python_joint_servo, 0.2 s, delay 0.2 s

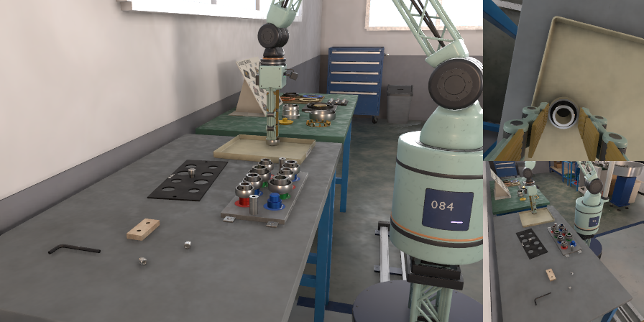R joints 104 30 126 0 24 -19, -115 -578 855, 0 0 -100, 100 9 0, 49. Torso joints 37. Base. Camera 1432 -188 1218, -91 -30 -29, -31 95 -1
arm.servo_j([1.817, 0.526, 2.198, -0.001, 0.422, -0.334])
arm.gripper.move(0.049)
torso.move(0.037)
base.move(0.000, 0.000, 0.000)

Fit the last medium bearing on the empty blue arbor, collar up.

arm.gripper.move(0.009)
